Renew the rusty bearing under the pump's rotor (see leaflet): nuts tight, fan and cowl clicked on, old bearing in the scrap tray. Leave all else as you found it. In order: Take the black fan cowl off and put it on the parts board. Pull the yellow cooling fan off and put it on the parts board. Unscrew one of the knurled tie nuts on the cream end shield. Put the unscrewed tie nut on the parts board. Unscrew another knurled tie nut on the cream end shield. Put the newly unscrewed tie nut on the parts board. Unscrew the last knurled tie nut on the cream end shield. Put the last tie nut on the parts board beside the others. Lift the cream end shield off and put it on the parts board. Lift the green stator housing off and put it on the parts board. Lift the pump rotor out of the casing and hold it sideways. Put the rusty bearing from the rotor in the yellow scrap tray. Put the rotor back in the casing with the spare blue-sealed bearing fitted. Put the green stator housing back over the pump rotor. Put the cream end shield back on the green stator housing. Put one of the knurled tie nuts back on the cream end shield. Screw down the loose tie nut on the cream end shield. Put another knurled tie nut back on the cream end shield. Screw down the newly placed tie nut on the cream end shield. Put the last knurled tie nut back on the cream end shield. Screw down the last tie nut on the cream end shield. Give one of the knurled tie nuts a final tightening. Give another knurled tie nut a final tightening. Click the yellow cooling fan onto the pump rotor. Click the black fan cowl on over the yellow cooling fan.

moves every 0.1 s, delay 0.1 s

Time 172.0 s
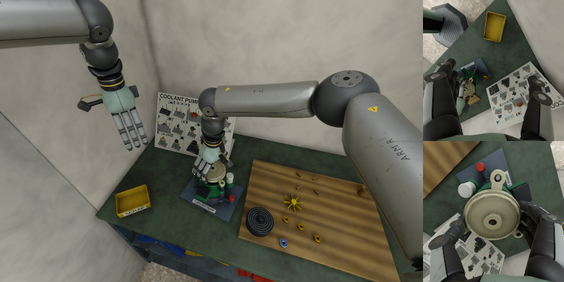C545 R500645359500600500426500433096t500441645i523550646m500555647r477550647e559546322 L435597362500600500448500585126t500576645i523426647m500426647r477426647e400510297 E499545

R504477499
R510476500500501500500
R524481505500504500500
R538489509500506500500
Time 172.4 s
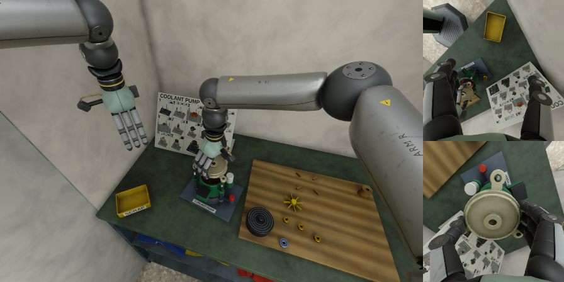C545 R502637359500600500426500433096t500441645i523550646m500555647r477550647e561541322 L435597362500600500448500585126t500576645i523426647m500426647r477426647e400510297 E499545

R548500511500508500500e529499497
R549508511500509500500e530503496
R548514511500511500500e527508496
R546518510500512500500
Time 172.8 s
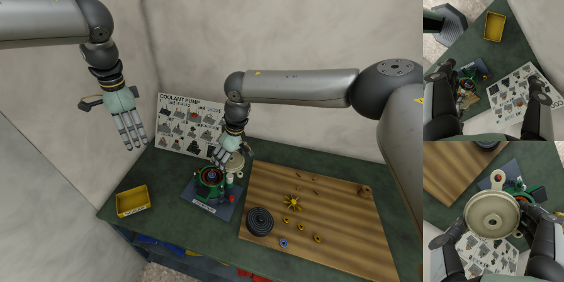C545 R520637364499600500419499442096t500441645i523550646m500555647r477550647e574540320 L435597362500600500448500585126t500576645i523426647m500426647r477426647e400511297 E499545

R543521509500513500500
R543524509500513500500
R541526509500513500500
R538529508500513499500
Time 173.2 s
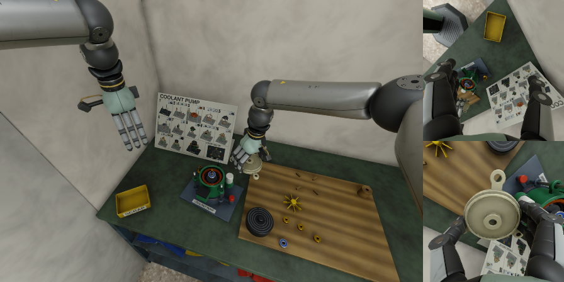C545 R539647369499600500409499459096t500441645i523550646m500555647r477550647e585547318 L435597362500600500448500585126t500576645i523426647m500426647r477426647e400511297 E499545

R535533507500512499500
R532536506501511500500
R527540505501510500500
R522541503500508500500e492527500
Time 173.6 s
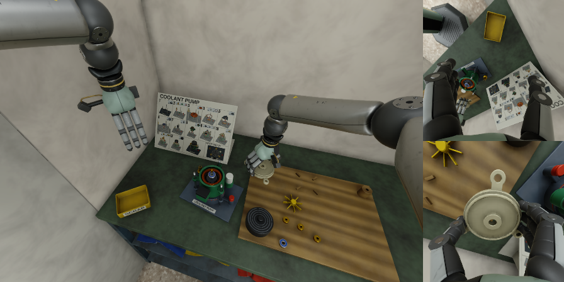C545 R554662374499600500403499476096t500441645i523550646m500555647r477550647e590556317 L435597362500600500448500585126t500576645i523426647m500426647r477426647e400511297 E499545

R514538501500506500500e487525502
R507534500501504500500e486523502
R502526499501502500500
R500518498
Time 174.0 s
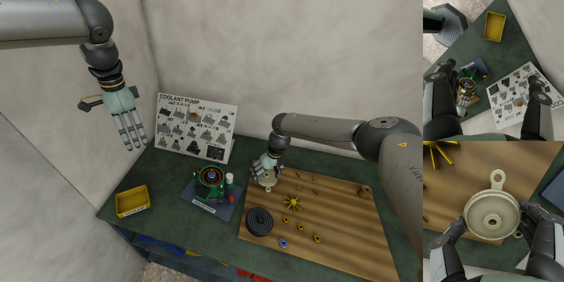C545 R561680375499600500401499486096t500441645i523550646m500555647r477550647e586567316 L435597362500600500448500585126t500576645i523426647m500426647r477426647e399511297 E499545

R499511498
R499506498
hold
hold
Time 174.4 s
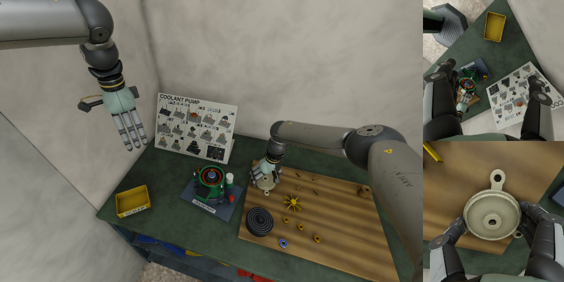C545 R561686376499600500401499486096t500441645i523550646m500555647r477550647e584571317 L435597362500600500448500585126t500576645i523426647m500426647r477426647e400511297 E499545

hold
R500498499500500500500
hold
hold
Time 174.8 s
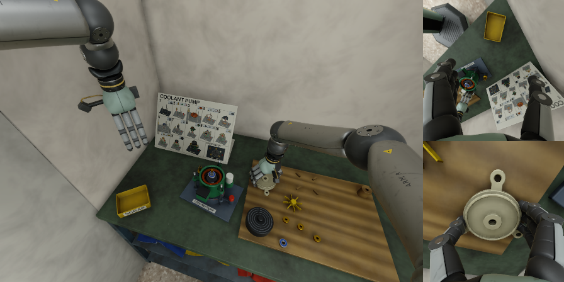C545 R561686376499600500401499486096t500441645i523550646m500555647r477550647e584571317 L435597362500600500448500585126t500576645i523426647m500426647r477426647e400511298 E499545

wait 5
Rt500544495i500476498m500474499r500476498
R500500498t500521501i500489500m500488501r500488500
R500502498t500499500i500500501m500500501r500500501
Ri500501500m500501500r500501500
